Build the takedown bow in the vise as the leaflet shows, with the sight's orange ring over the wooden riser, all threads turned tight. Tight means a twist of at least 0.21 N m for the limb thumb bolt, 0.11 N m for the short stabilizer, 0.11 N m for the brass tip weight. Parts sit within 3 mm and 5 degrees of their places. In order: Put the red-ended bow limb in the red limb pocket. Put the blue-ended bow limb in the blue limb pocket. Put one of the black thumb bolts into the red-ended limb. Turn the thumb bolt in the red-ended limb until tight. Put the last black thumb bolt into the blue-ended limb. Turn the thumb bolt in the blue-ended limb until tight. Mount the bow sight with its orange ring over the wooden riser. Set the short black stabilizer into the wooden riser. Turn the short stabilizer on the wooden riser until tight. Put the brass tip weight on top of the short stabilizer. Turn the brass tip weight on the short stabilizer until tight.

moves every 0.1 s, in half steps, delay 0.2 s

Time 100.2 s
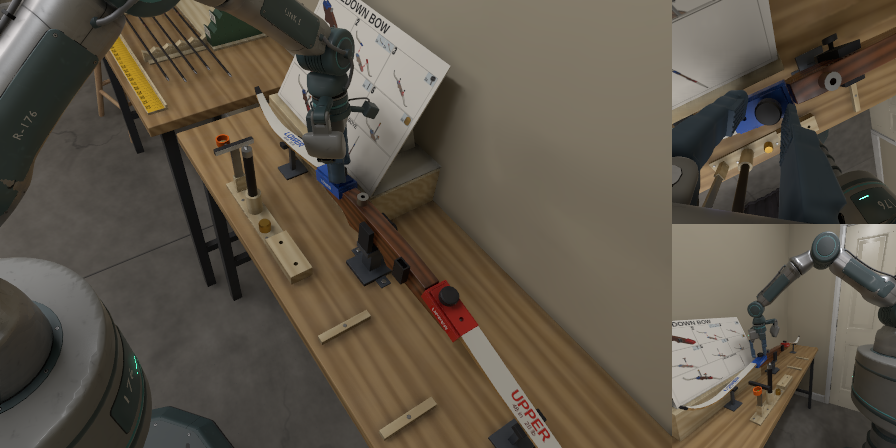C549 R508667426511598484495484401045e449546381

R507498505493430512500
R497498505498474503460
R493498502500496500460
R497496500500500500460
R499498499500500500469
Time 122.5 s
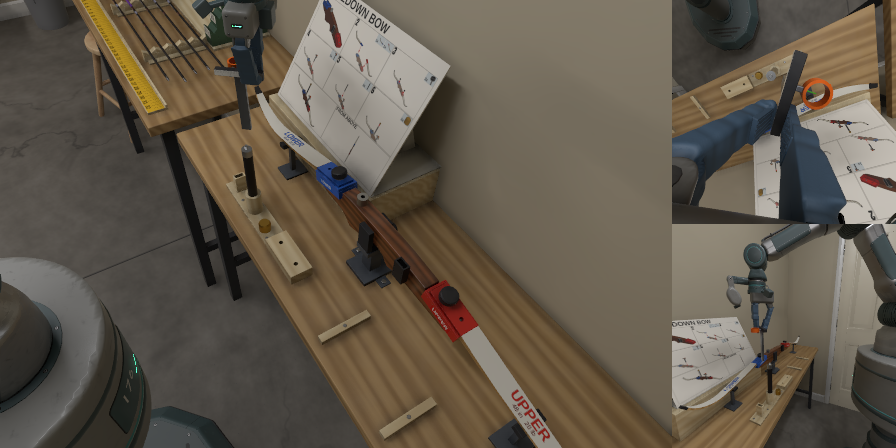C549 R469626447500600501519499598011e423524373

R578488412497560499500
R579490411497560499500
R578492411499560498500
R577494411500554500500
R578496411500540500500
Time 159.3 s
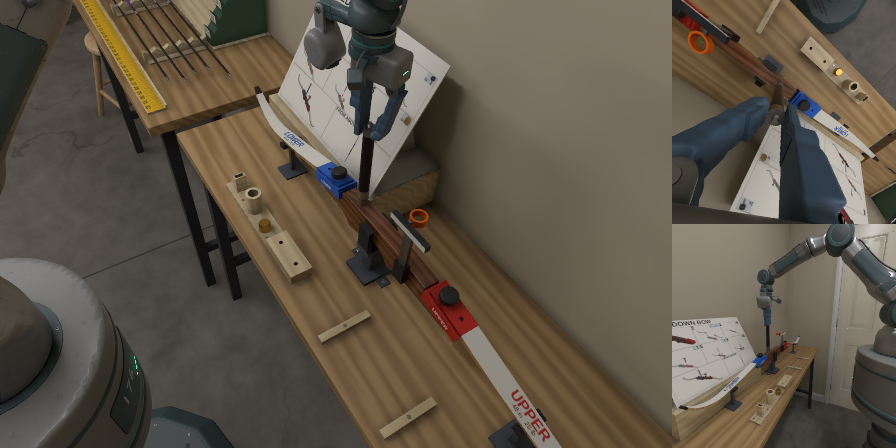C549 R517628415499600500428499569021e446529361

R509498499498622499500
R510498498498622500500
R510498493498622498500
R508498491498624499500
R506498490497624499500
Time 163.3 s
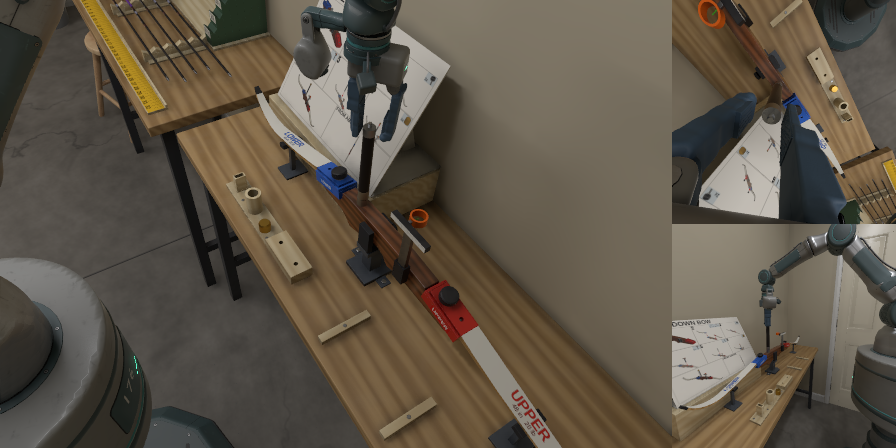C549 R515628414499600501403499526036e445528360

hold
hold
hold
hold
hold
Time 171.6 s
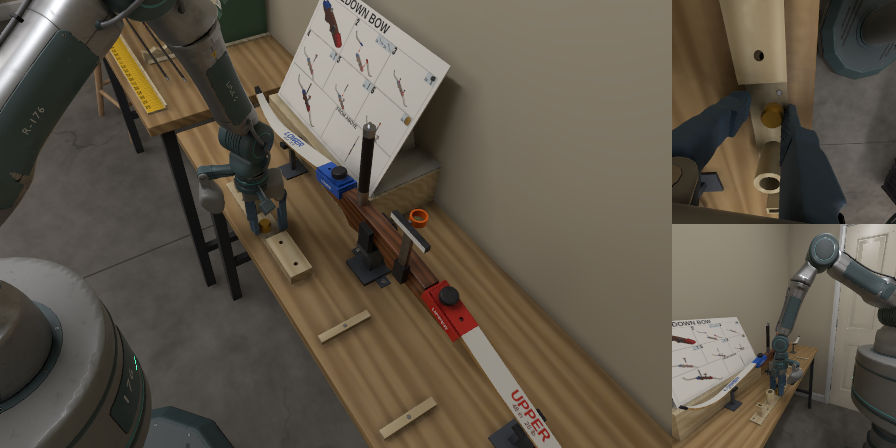C549 R465705424500600501402500480042e443553392

R498496500500500500460
hold
hold
hold
hold
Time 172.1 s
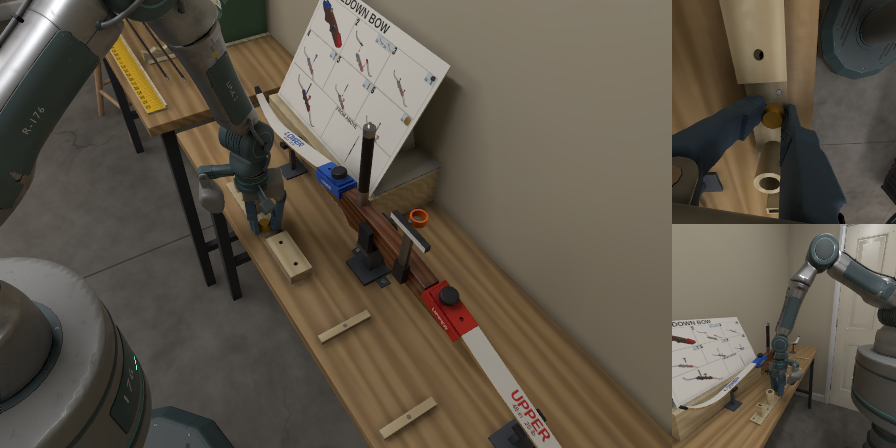C549 R465705424500600501402500480026e443553392

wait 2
R500476498
R503450497
R509418494500494500500
R518398492500484500500
R529388488500468500500
R539386486500452500500
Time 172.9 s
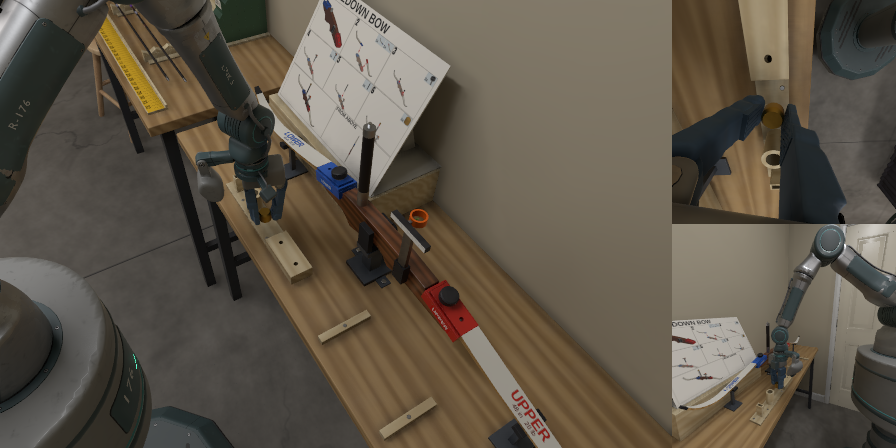C549 R466696424500600501402500478026e441546388

R548388485500438500500
R552388487498432499500
R554392484498432499500
R556392481498432499500
R558394480500432500500
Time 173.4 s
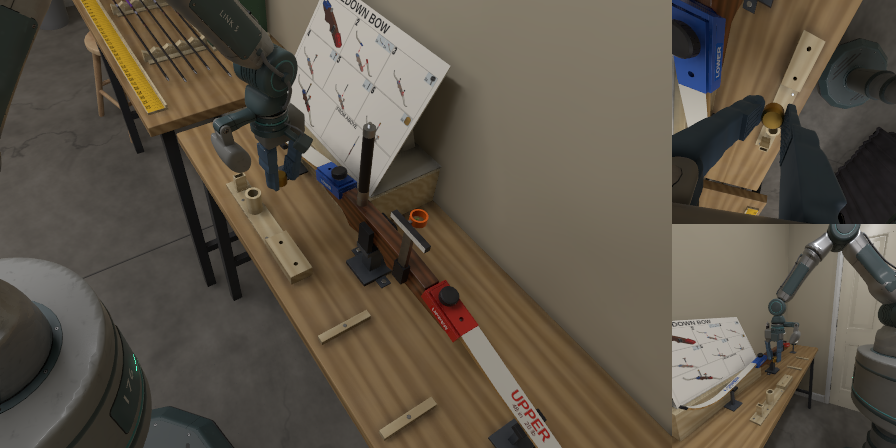C549 R478664421499600501426500433026e437530373

R561396482500432500500
R563398482499432498500
R566398481499432498500
R567400479500432500500
R568402478500432500500
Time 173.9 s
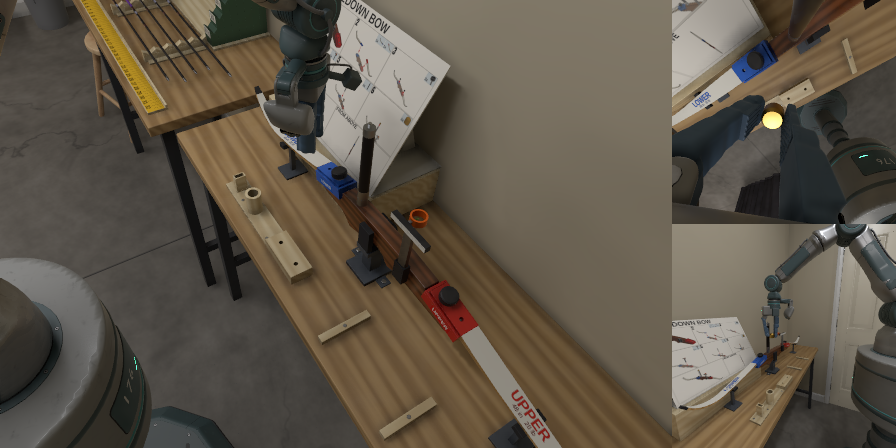C549 R495637417499600500479500402026e435523361

R570406478500440498500
R571412479500452498500
R568432479500470500500
R558456482500486500500
R536490489
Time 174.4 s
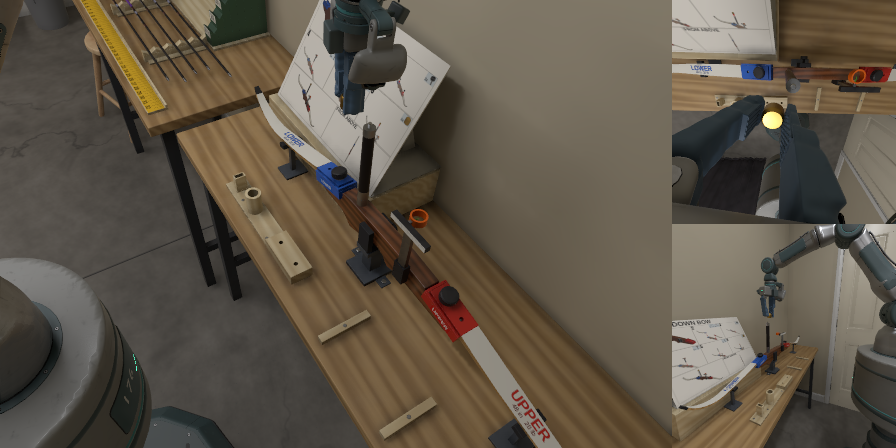C549 R513613412500600501531501405026e439522356

R515512495501498498500
R501514496
R497504497
hold
hold
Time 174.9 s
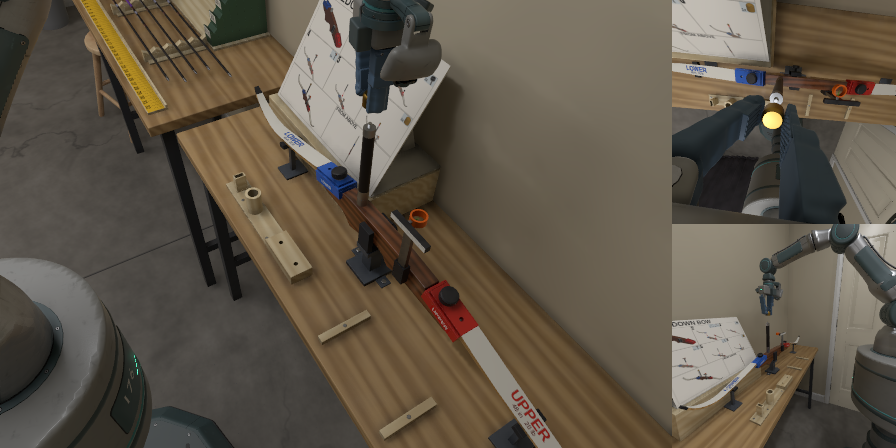C549 R520613410500600500535501406026e444525356

hold
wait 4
R501514498499500502500
R503530499
R504538500
R501532498
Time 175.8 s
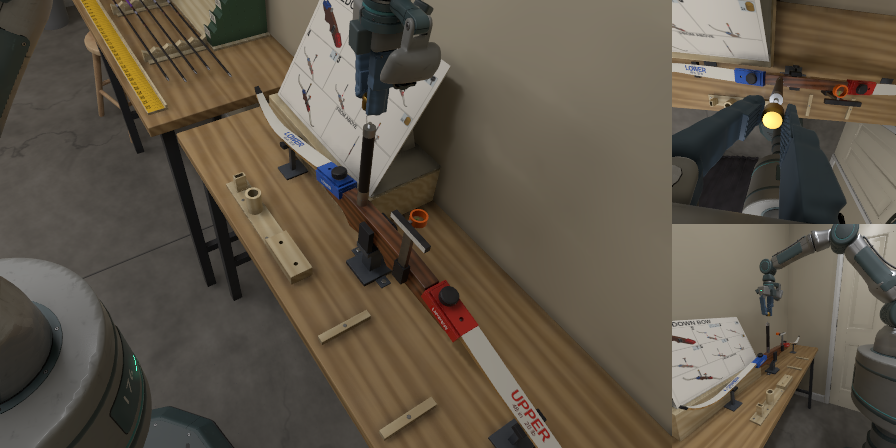C549 R520615410499600500535500406026e444526357

R497524497500500500500
R497516497
R498508499
hold
R499498497
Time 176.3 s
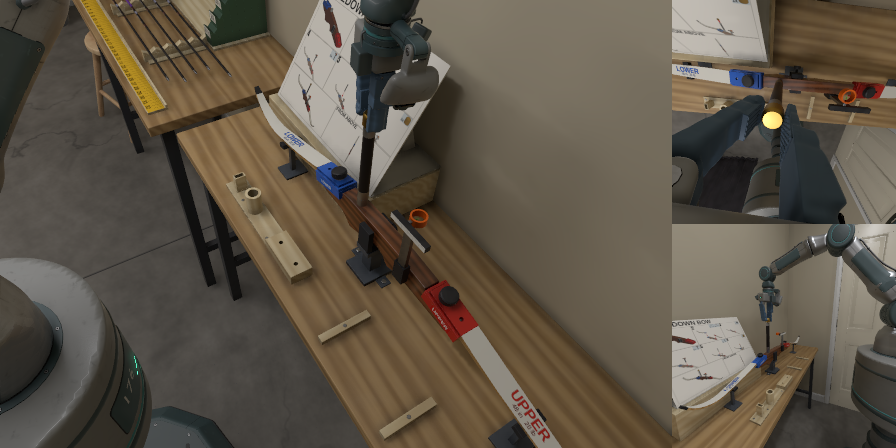C549 R521623410499600500535500406026e447528358

hold
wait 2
R499500497500508500500
R493500495500550500500
R489500496500594500500
R484500497502618500500
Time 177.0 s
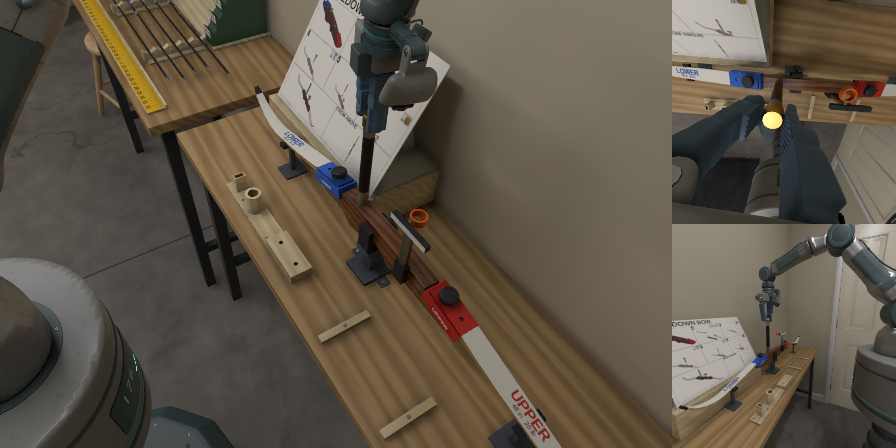C549 R521623410499600500529500404026e447528359

R484500500502624500500
R484500503500624502500
R485500507501622502500
R489500508503622500500
R489500509502622501500
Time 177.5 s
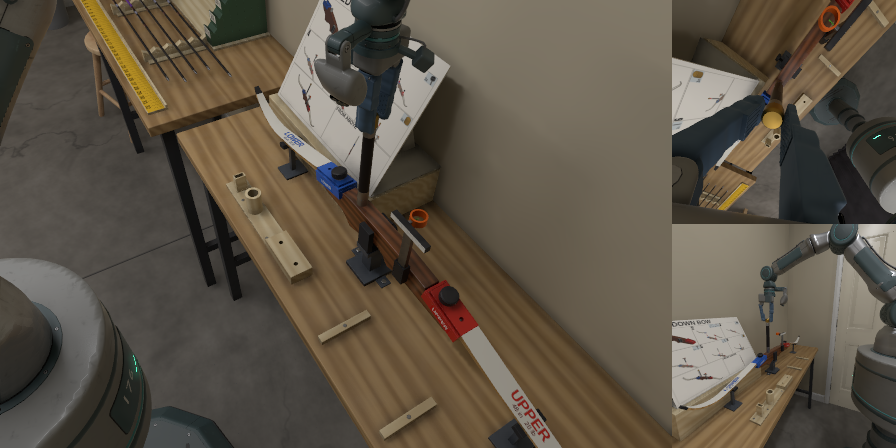C549 R517623411498600501431500428026e445526358

R494500512502622501500
R497500512502624501500
R500500512502624500500
R502500512502622500500
R505498511503622501500
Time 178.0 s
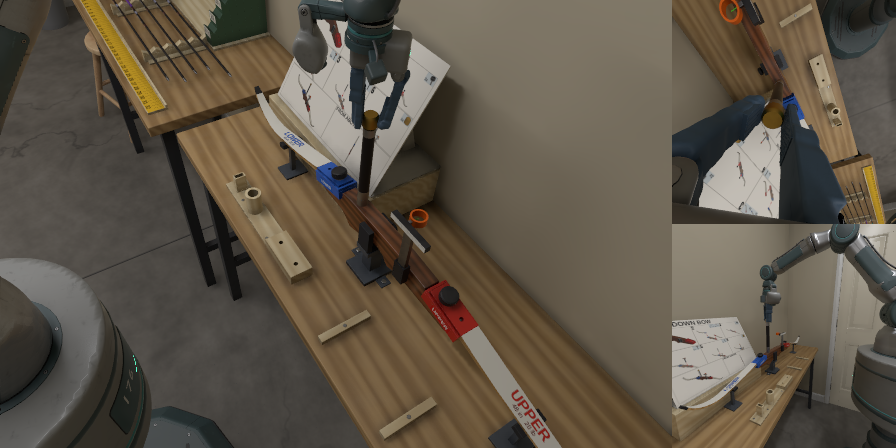C549 R516623414500600503405499530026e444526358

R507498510503622500500
R510498506503622500500
R512498504502622501500
R512498501502622501500
R512498499502622500500
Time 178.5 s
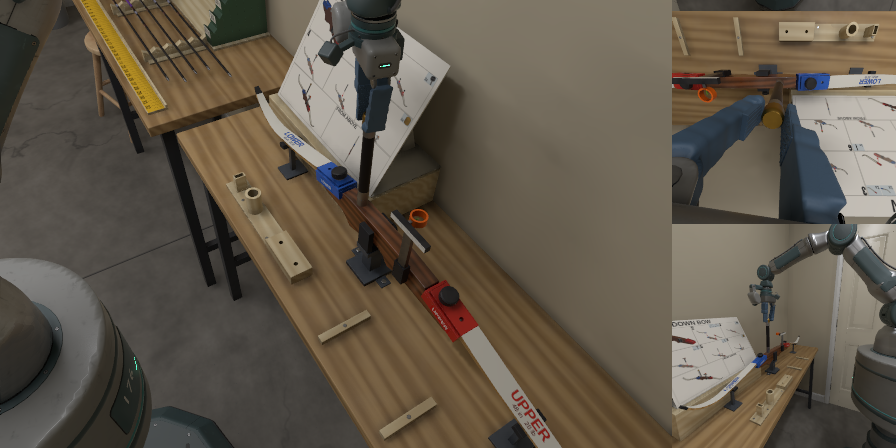C549 R518623416502600501485499599026e445527360

R511498496502622500500
R510498493502622499500
R509498489502622499500
R508498488501622499500
R503498486501622498500
